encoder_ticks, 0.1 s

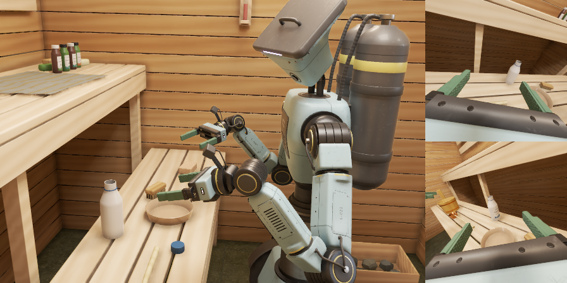R joints 0 14 7 139 -123 65 -23, 419 -163 251, 74 65 -18, 66 -75 0, 110. L joints -2 33 30 139 -121 69 -4, 422 342 290, 90 -31 -30, -32 -95 1, 109. Torso joints 46. Camera 296 1260 707, 3 -95 -30, -100 -4 3
2048,2211,2131,3628,649,2793,1787,110,2020,2425,2384,3626,669,2834,2008,109,46

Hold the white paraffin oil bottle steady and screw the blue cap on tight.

2063,2194,2096,3608,613,2787,1788,110,2041,2438,2341,3633,635,2876,2067,104,46
